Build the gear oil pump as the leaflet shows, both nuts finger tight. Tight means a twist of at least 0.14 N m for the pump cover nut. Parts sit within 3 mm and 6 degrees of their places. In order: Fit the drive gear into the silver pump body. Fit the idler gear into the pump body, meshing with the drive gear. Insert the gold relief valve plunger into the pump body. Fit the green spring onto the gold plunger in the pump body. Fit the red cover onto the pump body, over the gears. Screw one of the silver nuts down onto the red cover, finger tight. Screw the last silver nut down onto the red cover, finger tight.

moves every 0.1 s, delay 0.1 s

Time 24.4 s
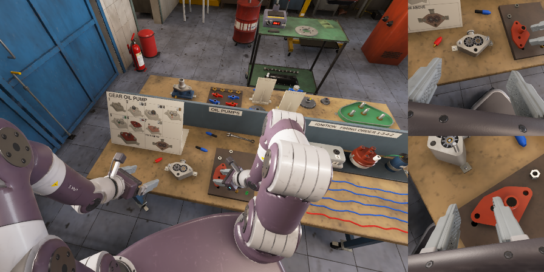C553 R517704345447575540560500580048e550592325 L446659327536573558584500447094e430549280

R539501482499505498500
R530501486499504498500
R518500491
R507500496
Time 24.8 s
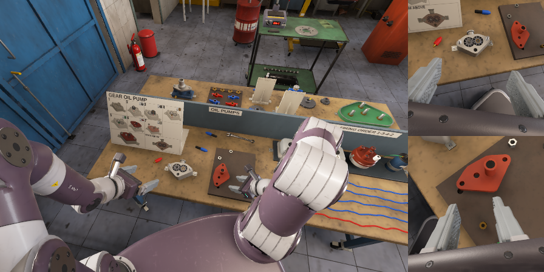C553 R533704338451576543566499576048e566592317 L446659327536573558585500447094e430549280

hold
hold
hold
hold
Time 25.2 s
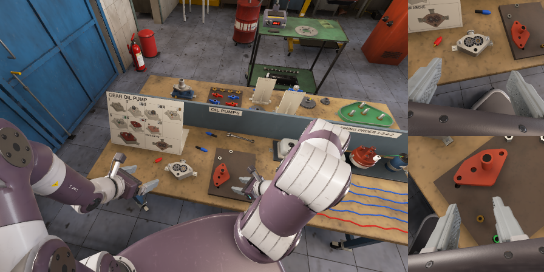C553 R535705337452576543566500575048e568591316 L446659327536573558585500447094e430549280

R499511500500500500490
R498522500
R499528500500501501500
R499527500
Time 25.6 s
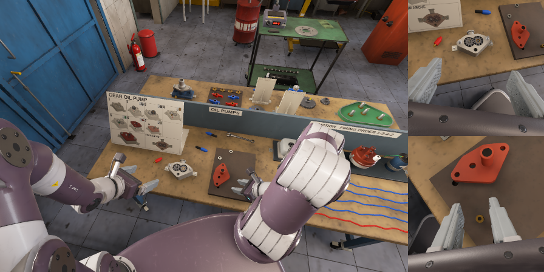C553 R535712337451576543566500575038e569600318 L446659327536573558585500447094e430549280

R500523500
R500517499500500499500
R500508499
R500502499
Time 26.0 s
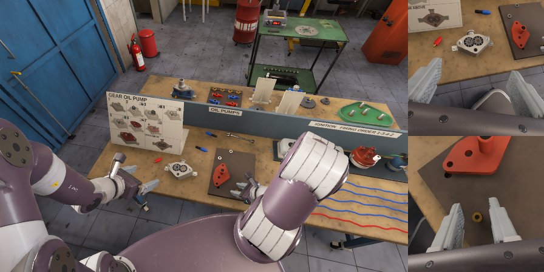C553 R535720337451576543566500575038e569607318 L446659327536573558585500447094e430549280

hold
hold
R499499499500500500470
hold
hold
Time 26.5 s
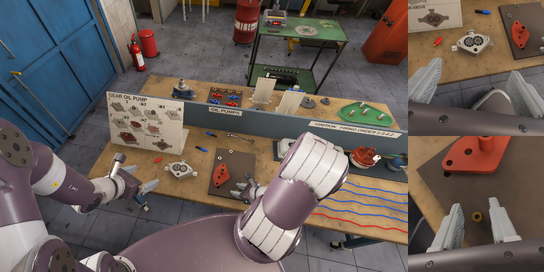C553 R535720337451576543566500575013e569607318 L446659327536573558585500447094e430549280

hold
R500497499
R500486499
R498474500500499500500
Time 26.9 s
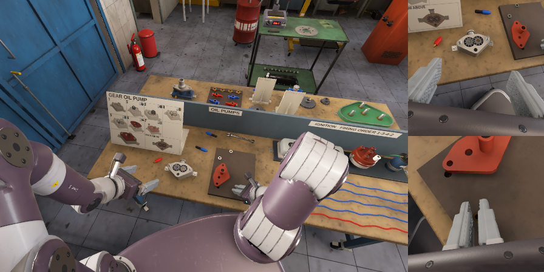C553 R535719337451576543566500575013e569607318 L446659327536573558585500447094e430549280

R487465502500495500500
R473462506500492500500
R458472510500490501500
R448486513501490502500
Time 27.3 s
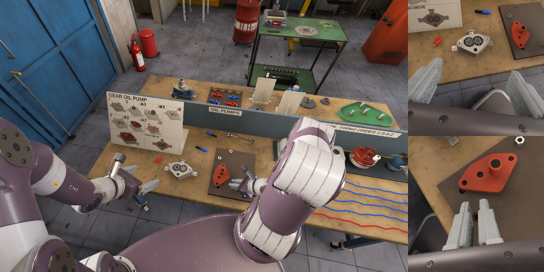C553 R525705340448577538559500581013e558591322 L446659327536573558585501447094e430549280

R443495515501490502500
R443498515500490501500
R443499514500490501500
R443498513501490501500
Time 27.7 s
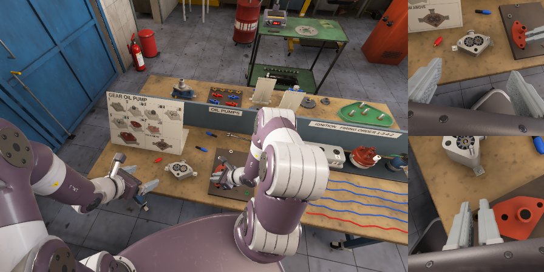C553 R506704345444576531549501587013e542590327 L446659327536574558585500447094e430549280

R443498513501490501500
R444499513500490501500
R444498514500490501500
R445499513500490501500
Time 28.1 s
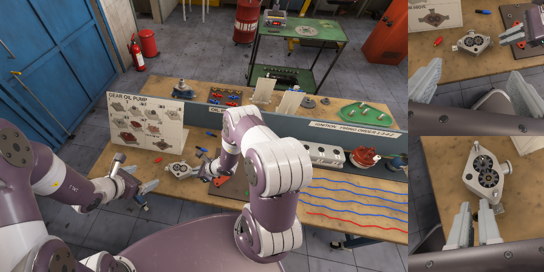C553 R483704352439576523536500593013e523591329 L446659327536573558585500447094e430549280

R453505511500491500500
R462512509500492500500
R478516505500495501500
R491517502500497501500
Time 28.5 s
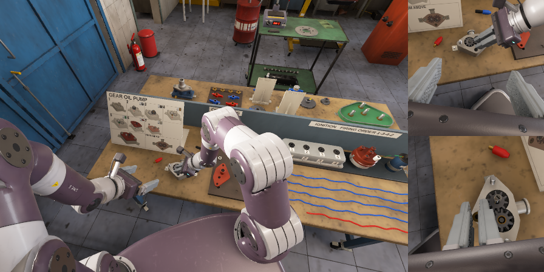C553 R465708356437576515524501597013e510595331 L446659327536573558585500447094e431549280

R499512499
R501506499
hold
R500501499
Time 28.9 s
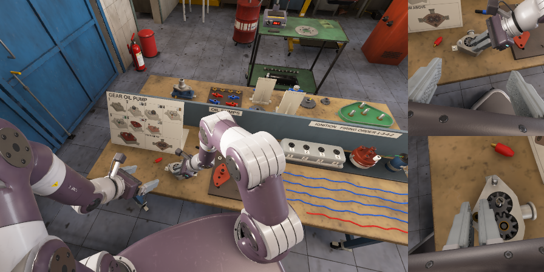C553 R464712357436576514523501597013e508601333 L446659326536573558585500447094e430549279

hold
hold
hold
hold
R501500499501500500500
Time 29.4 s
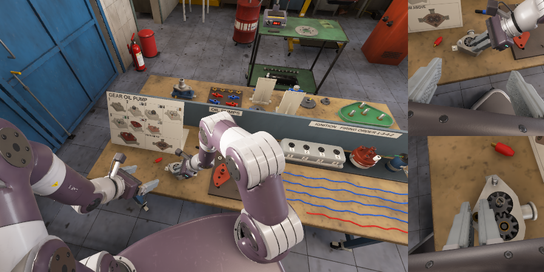C553 R464712357436576514523501597013e508601333 L446659327536573558585500447094e430549279

R501501499
R501503499
R501504499
R501504500
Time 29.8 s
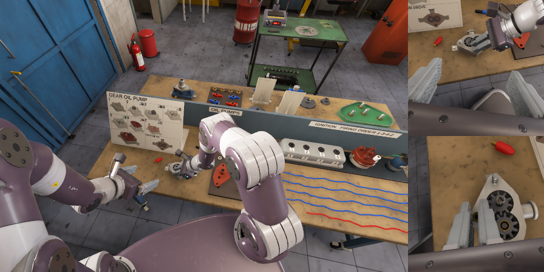C553 R464714357436576515523500597013e508603333 L446659327536573558585500447094e431549280

R501504500
R501504499
hold
hold
